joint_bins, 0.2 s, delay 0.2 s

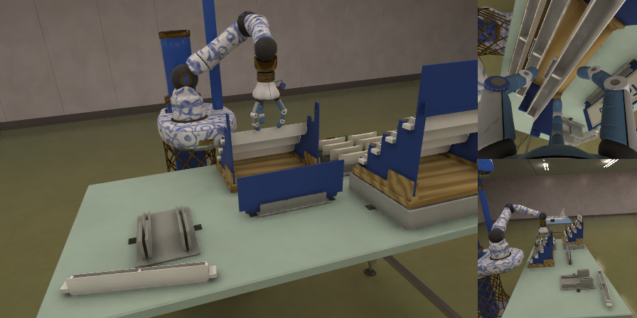R joints -90 55 -82 111 57 75 -13, 393 234 190, -5 -1 -100, 100 0 -5, 70, tips 0 -42 147, 38 22 146, -38 22 146. Torso joints 523. Base. Camera 1435 -126 492, -91 22 -36, 26 96 -7

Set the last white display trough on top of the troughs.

127 126 126 126 125 130 129 129 128 128 128 128 128 128 128 128 128 128 128 128 128
